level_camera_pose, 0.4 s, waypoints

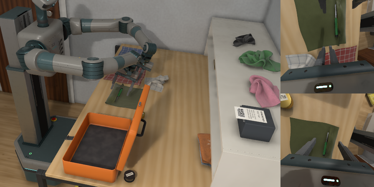R -65 994 1450, -29 96 5, -94 -30 17, 98. L 30 994 1585, -30 95 6, -94 -31 17, 17. Base. Camera 1068, 4 57 82, 100 -6 0
R484748613471596505406470517098 L507749646470595506406469517017 B500500500

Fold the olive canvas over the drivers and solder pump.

R476752624493600502402493518098 L519753644492600501402492518017
